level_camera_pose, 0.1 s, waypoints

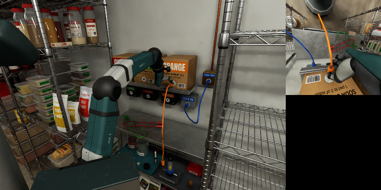R 152 299 906, 77 45 44, -56 81 15, 14, tips 14 32 124, 23 62 125, 6 61 124. Base. Camera 1513, -2 37 93, 100 4 0
R538575476577545544444581515014t500500500i500500500m500500500 B500500500

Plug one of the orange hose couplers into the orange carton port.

R538575476577545544443581516000t500520493i498483493m501495498 B500500499
